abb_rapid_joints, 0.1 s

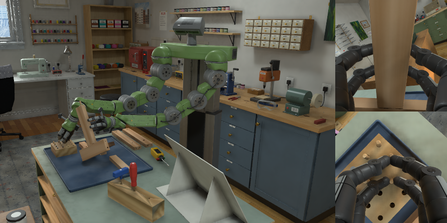R joints 18 33 31 38 127 99 -72, 671 -484 75, 20 -46 -87, -92 -40 0, 0, tips 18 -8 146, 18 5 146, -18 10 147, -18 -10 147. L joints -44 38 8 47 66 53 -40, 732 -183 242, 99 3 16, 10 -85 -51, 42, tips 19 30 145, 18 -29 144, -18 -29 144, -18 30 145. Torso joints 682. Base. Camera 1688 1002 747, -78 -56 -28, -58 81 2
T_ROB_R: MoveAbsJ [17.6,32.9,31.2,38.3,127.5,98.7,-72.4], vmax, fine, tool0;
T_ROB_R: g_MoveTo 0.0;
T_ROB_R: Set_thumb [18.3,-7.5,145.8];
T_ROB_R: Set_index [18.4,5.4,145.8];
T_ROB_R: Set_middle [-18.4,10.0,146.6];
T_ROB_R: Set_ring [-18.4,-10.0,146.5];
T_ROB_L: MoveAbsJ [-43.9,38.2,7.5,47.5,65.9,53.1,-40.2], vmax, fine, tool0;
T_ROB_L: g_MoveTo 42.3;
T_ROB_L: Set_thumb [18.9,29.5,144.6];
T_ROB_L: Set_index [18.4,-28.7,144.5];
T_ROB_L: Set_middle [-18.4,-28.6,144.4];
T_ROB_L: Set_ring [-18.4,29.8,145.0];
Set_torso [681.6];
Set_base [0.0,0.0,0.0];

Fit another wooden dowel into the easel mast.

T_ROB_R: MoveAbsJ [17.6,32.7,32.8,38.6,126.7,100.5,-73.7], vmax, fine, tool0;
T_ROB_R: Set_thumb [18.3,-5.0,144.5];
T_ROB_R: Set_index [18.4,1.8,143.9];
T_ROB_R: Set_middle [-18.4,3.7,144.4];
T_ROB_R: Set_ring [-18.4,-4.2,144.3];
T_ROB_L: MoveAbsJ [-43.9,37.9,7.7,47.7,66.0,53.0,-40.7], vmax, fine, tool0;
T_ROB_L: g_MoveTo 27.6;
T_ROB_L: Set_thumb [18.8,-17.4,118.5];
T_ROB_L: Set_index [17.4,31.3,99.5];
T_ROB_L: Set_middle [-19.4,31.2,100.4];
T_ROB_L: Set_ring [-19.4,-31.5,100.0];
